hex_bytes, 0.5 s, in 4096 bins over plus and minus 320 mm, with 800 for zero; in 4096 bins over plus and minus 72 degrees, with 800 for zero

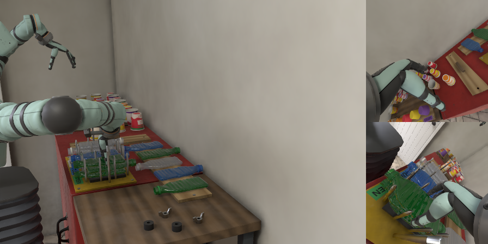R -271 438 1226, 0 100 0, -37 0 93, 46, tips 13 -1 105, 13 79 106, 6 38 53. L -514 165 1628, 0 100 0, -84 0 -54, 81, tips 13 10 103, 18 -89 104, 3 -90 105. Base. Camera 506, 0 25 97, 100 2 0

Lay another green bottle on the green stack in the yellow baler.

80480282680080080076C7FD7DC7FB8048227FD800800800800800800800800800000800800800800800800800800800800800800
